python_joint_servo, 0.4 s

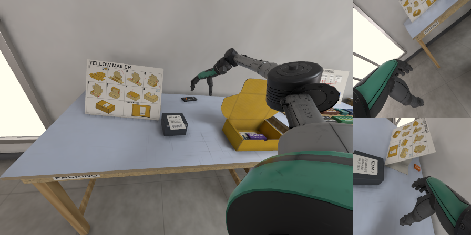R joints -44 119 35 38 147 -64 -68, 575 -627 977, 6 -14 -99, 89 45 -1, 89, tips 15 -6 125, 21 99 125, 4 99 125, -13 99 122, -28 98 106. L joints -18 34 70 123 89 -100 -41, 288 476 907, 8 -4 -100, -86 50 -8, 83, tips 14 2 124, 21 -96 125, 4 -96 125, -12 -96 121, -28 -97 106. Torso joints 187. Base. Head -40 26. Camera 158 -58 1250, 59 -58 -56, -63 -77 13
right.servo_j([-0.774, 2.070, 0.619, 0.672, 2.574, -1.110, -1.187])
right.gripper.move(0.089)
right.move_thumb(0.015, -0.006, 0.125)
right.move_index(0.021, 0.099, 0.125)
right.move_middle(0.004, 0.099, 0.125)
right.move_ring(-0.013, 0.099, 0.122)
right.move_little(-0.028, 0.098, 0.106)
left.servo_j([-0.321, 0.601, 1.219, 2.146, 1.556, -1.752, -0.716])
left.gripper.move(0.083)
left.move_thumb(0.014, 0.002, 0.124)
left.move_index(0.021, -0.096, 0.125)
left.move_middle(0.004, -0.096, 0.125)
left.move_ring(-0.012, -0.096, 0.121)
left.move_little(-0.028, -0.097, 0.106)
torso.move(0.187)
base.move(0.000, 0.000, 0.000)
head.move(-0.698, 0.454)

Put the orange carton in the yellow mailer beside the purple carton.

right.servo_j([-0.791, 2.076, 0.626, 0.652, 2.585, -1.116, -1.197])
right.move_thumb(0.015, -0.006, 0.124)
right.move_index(0.021, 0.098, 0.125)
right.move_ring(-0.013, 0.100, 0.122)
right.move_little(-0.027, 0.099, 0.105)
left.servo_j([-0.322, 0.601, 1.218, 2.152, 1.555, -1.752, -0.712])
base.move(0.012, -0.046, 0.071)
